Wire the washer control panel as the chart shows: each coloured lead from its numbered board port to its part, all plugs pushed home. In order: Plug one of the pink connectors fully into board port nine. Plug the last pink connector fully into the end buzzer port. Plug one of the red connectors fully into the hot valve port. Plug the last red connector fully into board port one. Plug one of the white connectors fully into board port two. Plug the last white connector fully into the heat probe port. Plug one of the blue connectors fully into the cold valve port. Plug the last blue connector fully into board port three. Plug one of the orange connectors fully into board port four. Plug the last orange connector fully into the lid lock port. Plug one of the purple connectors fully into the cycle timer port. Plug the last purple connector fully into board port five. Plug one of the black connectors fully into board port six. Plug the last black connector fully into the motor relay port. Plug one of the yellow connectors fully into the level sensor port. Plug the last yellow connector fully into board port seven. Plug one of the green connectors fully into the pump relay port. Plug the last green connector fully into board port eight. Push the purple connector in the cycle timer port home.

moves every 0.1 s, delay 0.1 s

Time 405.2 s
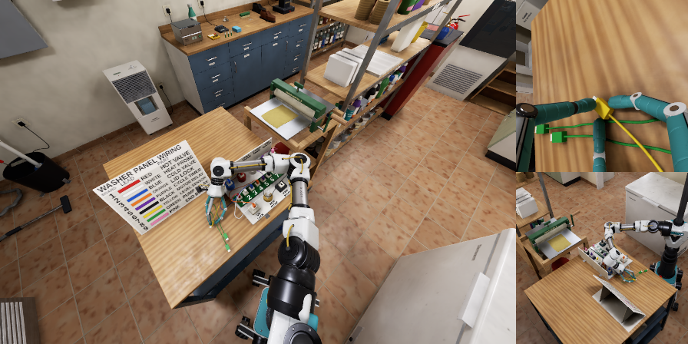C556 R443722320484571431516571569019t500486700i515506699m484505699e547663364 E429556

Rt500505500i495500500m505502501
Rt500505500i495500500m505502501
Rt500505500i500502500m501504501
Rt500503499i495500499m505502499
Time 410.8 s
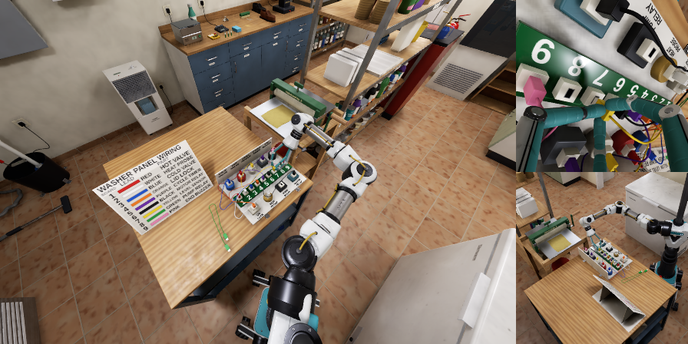C556 R525708395454580460442440445005t500499697i511505699m487504699e599645340 E429556

hold
hold
Rt500491503
Rt500489504i488493496m513495496
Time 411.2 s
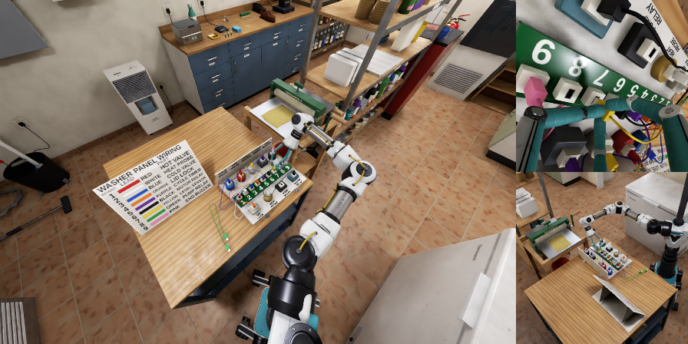C556 R526708395454579460443439445005t500499697i511505699m487504699e599645340 E429556

Rt500489504i488494496
Rt500490503i487497496m512498497
Rt500498501
Rt500502499m512497496
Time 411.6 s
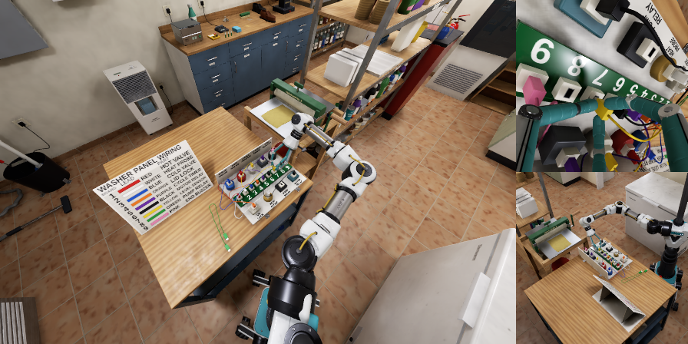C556 R525708395454579460443439445013t500486701i511503699m487503699e599645340 E429556

hold
hold
hold
R499501497t500501500
R499502497
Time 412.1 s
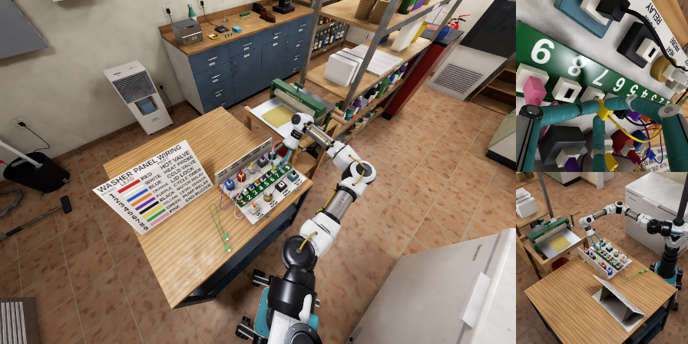C556 R526708395454579460443439445010t500490700i511504699m487503699e599645340 E429556

R499502497
hold
hold
R500501498t500500499i477490489m525491489
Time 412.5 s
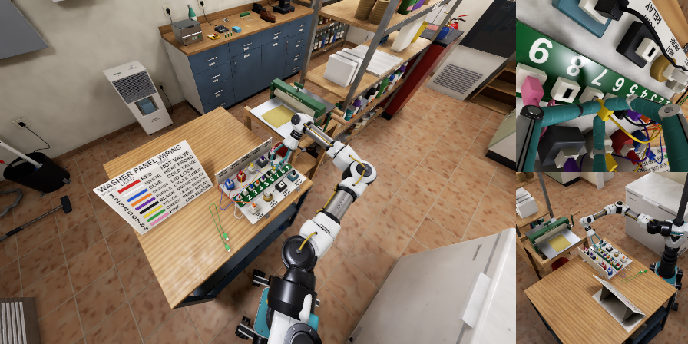C556 R525708395454579460443439445010t500491700i511504699m487503699e599645340 E429556

Ri476490489m526491489
Rt500501499
Rt500502500i476493491m525494491
hold
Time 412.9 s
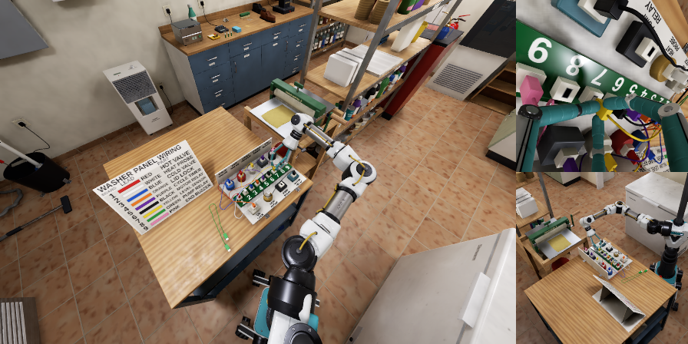C556 R525708395454579460443439445009t500491699i511502698m488501698e599645340 E429556

Rt500504501
hold
hold
Rt500500499
Rt500500497
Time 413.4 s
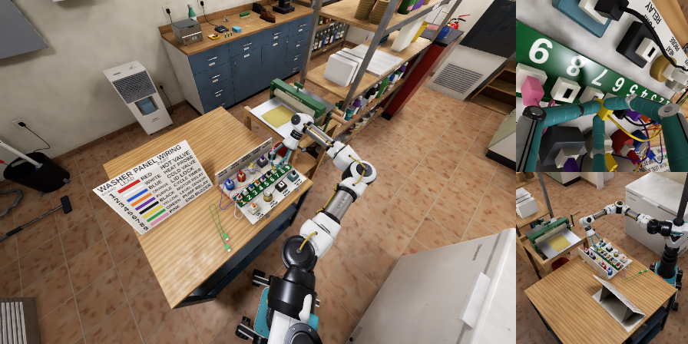C556 R525708395454579460443439445009t500492701i511503699m488502698e599645340 E429556

Rt500500496
hold
Rt500501499
Rt500501502
hold
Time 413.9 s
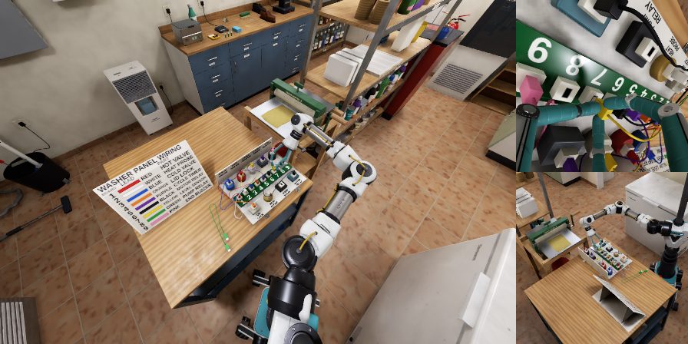C556 R525708395454579460443439445008t500492697i511502699m488501698e599645340 E429556

R501502500
R501503500t500499502
R500505499
R500506499t500498503
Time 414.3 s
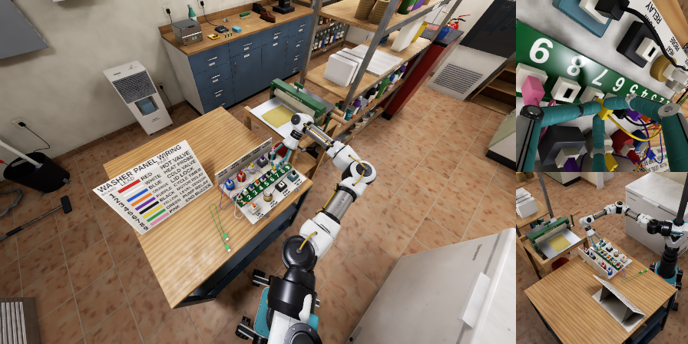C556 R525708395454579460443439445008t500492700i511502699m488502698e599645340 E429556

R500507498
R500508498t500499501
R500507498t500500498
hold
